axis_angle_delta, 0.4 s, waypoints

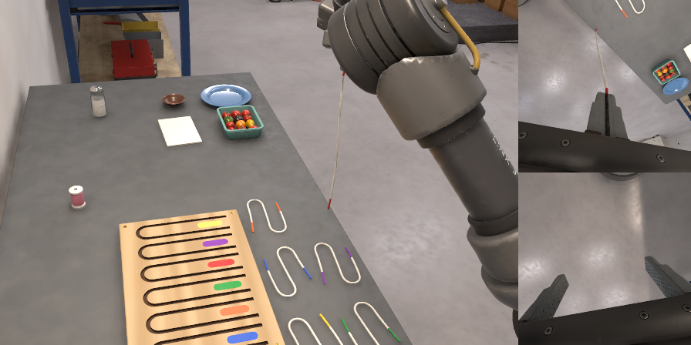R 554 -260 967, 0 0 -100, 0 100 0, 110. L 593 327 1198, 35 -21 -91, 80 56 18, 2. Camera -209 717 1559, 79 -23 -56, -25 -97 5

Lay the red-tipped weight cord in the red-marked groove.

right position: 0.0 0.0 0.0
left position: -6.1 12.0 1.7; rotation: 0.50 -0.14 -0.85 27.1; gripper: 0.0
